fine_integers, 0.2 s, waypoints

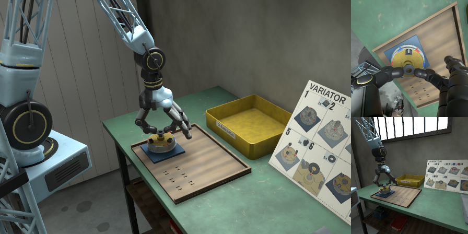R 474 -126 89, 2 -2 -100, 58 -81 3, 22, tips 0 -25 158, 30 95 176, 0 20 160, -30 97 176. Camera -338 -911 759, 66 58 -48, 62 -78 -9
47366,-12645,8852,29664,9528,227,2182,0,-2512,15805,3034,9545,17623,0,2000,15989,-3034,9723,17565

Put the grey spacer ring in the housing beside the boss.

47402,-12434,8742,29705,9538,406,711,0,-2186,15611,3034,9508,17640,0,1395,15701,-3034,9767,17540
